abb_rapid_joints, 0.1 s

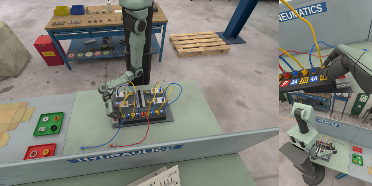R joints 47 -4 101 59 -85 -20, 482 -103 103, 17 72 -68, 98 -18 6, 0, tips 23 45 147, 23 70 150, 8 55 76, -14 52 67. Torso joints 744. Base. Camera 973 75 1033, -62 -4 -79, -5 100 -1
MoveAbsJ [47.0,-3.7,101.0,58.6,-84.9,-20.3], vmax, fine, tool0;
g_MoveTo 0.0;
Set_thumb [22.5,44.5,147.2];
Set_index [22.8,70.2,150.0];
Set_middle [8.4,54.6,75.9];
Set_ring [-13.6,51.9,67.4];
Set_torso [743.9];
Set_base [0.0,0.0,0.0];

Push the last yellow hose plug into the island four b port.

MoveAbsJ [46.2,-4.3,100.0,57.7,-84.2,-20.8], vmax, fine, tool0;
Set_thumb [24.5,77.7,131.8];
Set_index [28.8,33.3,131.2];
Set_middle [8.4,54.5,75.9];
Set_ring [-13.5,51.8,67.5];
Set_torso [742.8];
Set_base [-0.1,0.0,0.0];
